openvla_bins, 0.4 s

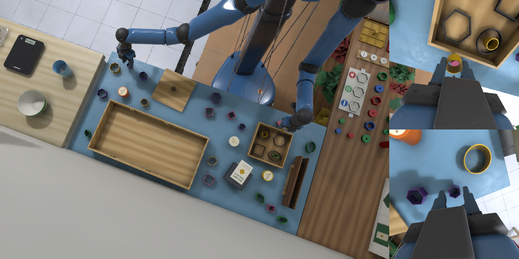R -398 -399 1388, -16 35 92, -81 -58 8, 41. L 507 -15 1303, -2 20 98, -98 -18 2, 36. Base. Camera 1371, 0 -15 -99

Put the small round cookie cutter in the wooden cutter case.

128 128 128 128 128 128 111 68 149 130 137 136 156 71 128 128 128
